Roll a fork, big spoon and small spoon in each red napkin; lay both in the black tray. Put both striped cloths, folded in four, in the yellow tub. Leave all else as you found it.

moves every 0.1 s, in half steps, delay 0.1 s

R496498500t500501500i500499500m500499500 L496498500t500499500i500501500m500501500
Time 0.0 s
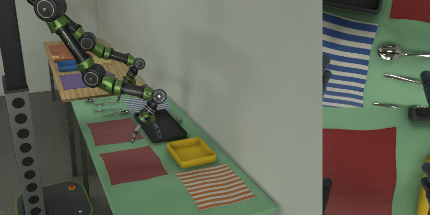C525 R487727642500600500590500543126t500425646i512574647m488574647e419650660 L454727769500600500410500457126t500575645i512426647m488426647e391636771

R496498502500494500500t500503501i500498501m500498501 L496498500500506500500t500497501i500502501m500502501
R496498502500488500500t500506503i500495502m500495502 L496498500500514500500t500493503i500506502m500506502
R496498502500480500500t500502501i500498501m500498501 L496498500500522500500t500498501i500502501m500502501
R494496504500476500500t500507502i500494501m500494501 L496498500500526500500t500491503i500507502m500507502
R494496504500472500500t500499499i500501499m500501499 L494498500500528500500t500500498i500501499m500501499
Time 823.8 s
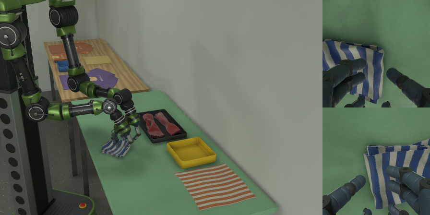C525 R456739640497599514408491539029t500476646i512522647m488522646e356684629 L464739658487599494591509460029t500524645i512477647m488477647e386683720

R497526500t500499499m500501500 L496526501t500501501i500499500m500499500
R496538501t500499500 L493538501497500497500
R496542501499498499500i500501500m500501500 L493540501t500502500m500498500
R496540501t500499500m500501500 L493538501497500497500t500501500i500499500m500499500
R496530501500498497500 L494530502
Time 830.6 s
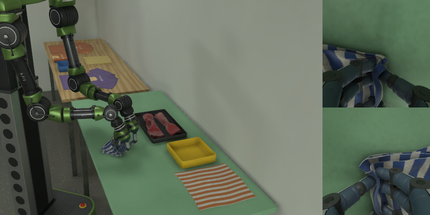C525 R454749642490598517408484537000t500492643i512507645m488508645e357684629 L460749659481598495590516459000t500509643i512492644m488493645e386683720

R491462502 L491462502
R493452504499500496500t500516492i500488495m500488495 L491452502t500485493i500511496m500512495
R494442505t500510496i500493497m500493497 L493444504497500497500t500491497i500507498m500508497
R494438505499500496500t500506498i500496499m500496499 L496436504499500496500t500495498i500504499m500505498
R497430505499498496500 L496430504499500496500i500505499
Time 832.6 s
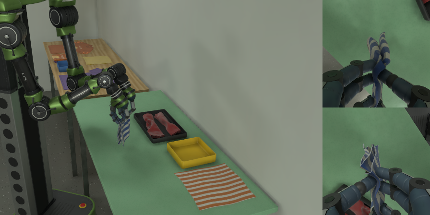C525 R453705644498599513404495528000t500492644i512508645m488508645e359683630 L459705663491599490595505468000t500508644i512492646m488492646e384684721

hold
hold
hold
hold
hold
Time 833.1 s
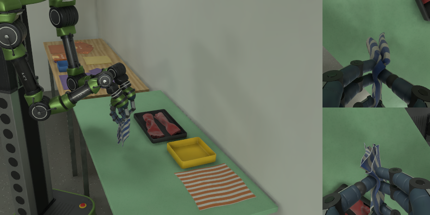C525 R453705645498599513404495528000t500492644i512508645m488508645e359683631 L459705663491599490595506468000t500508644i512492646m488492646e384684721

hold
hold
hold
L497498500
hold
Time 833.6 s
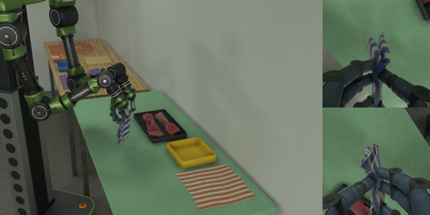C525 R453705645498599513404495528000t500492644i512508645m488508645e359683631 L459705663491599490595506468000t500508644i512492646m488492646e384684721

hold
hold
hold
hold
hold
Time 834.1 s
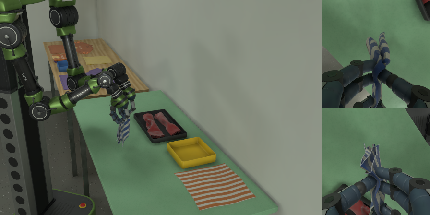C525 R453705645498599513404495528000t500492644i512508645m488508645e359683631 L459705663491599490595506468000t500508644i512492646m488492646e384684721

hold
hold
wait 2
B501498501
B506492507
B513481517
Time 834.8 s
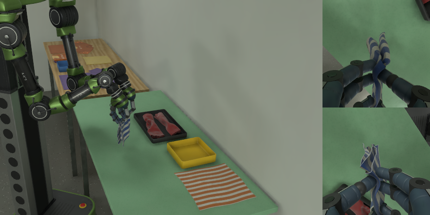C525 R453705645498599513404495528000t500492644i512508645m488508645e359683630 L459705663491599490595506468000t500508644i512492646m488492646e384684721

B522470528
B529461537
B535454544
B538449548
B540447550
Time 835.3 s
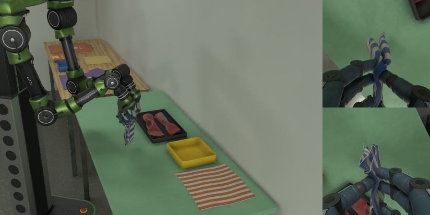C525 R464705639497599513402495518000t500492644i512508645m488508645e372683615 L467705657492599489597505478000t500508644i512492646m488492646e387684708

B540449549
B537452546
B532458541
B526465534
B519475524
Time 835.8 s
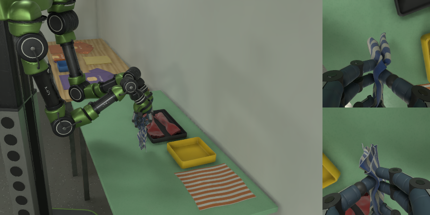C525 R483705631495599512400495501000t500492644i512508645m488508645e396683593 L483705650494599488600506495000t500508644i512492646m488492646e395684687

B510486513
B504493507
B503489509
B507476519
B512462530
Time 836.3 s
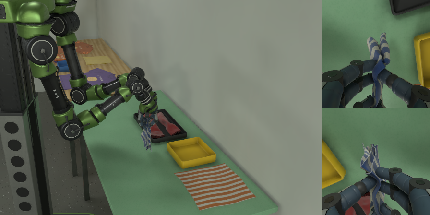C525 R488705631494599511400495495000t500492644i512508645m488508645e404683587 L487704650495599488600505501000t500508644i512492646m488492646e398684681

B516451538
B519443544
B521439548
B522438550
B521440549
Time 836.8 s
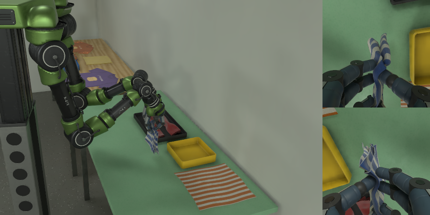C525 R498705623492599511402495482000t500492644i512508645m488508645e420683568 L495705641496599487599506514000t500508644i512492646m488492646e402684661

B519444545
B516451539
B513461531
B509473522
B505486511
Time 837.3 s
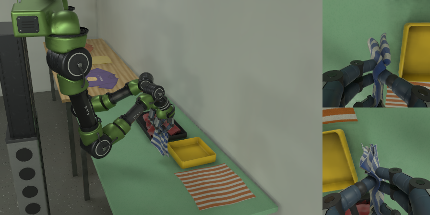C525 R509705617491599510406495467000t500492644i512508645m488508645e440683552 L503705635498599487596506529000t500508644i512492646m488492646e407684640

hold
hold
hold
hold
hold
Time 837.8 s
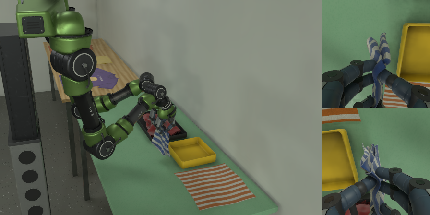C525 R509705618491599509406495465000t500492644i512508645m488508645e443683550 L503705636499599486595505531000t500508644i512492646m488492646e408684638

hold
hold
hold
hold
hold
